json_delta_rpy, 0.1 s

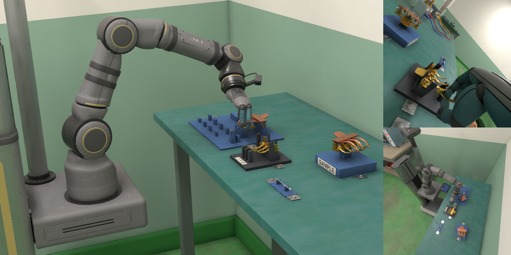R 445 -113 858, -3 -22 -98, -21 -95 22, 0, tips 14 31 90, 16 47 91, 5 37 57. Base. Camera -163 -1524 1399, 30 90 -32, 94 -33 -5

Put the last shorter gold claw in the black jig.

{}
